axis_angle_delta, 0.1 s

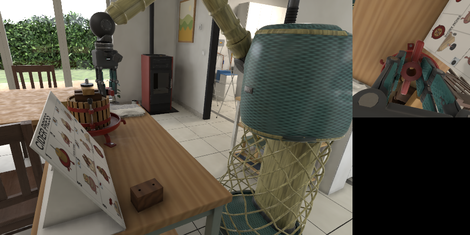R 823 -34 1054, 0 1 -100, 91 41 0, 31. Camera 784 795 1239, -27 -90 -35, -96 27 4

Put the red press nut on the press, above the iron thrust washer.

position: 2.4 -3.4 3.8; rotation: 0.00 -0.01 1.00 1.4; gripper: 0.0
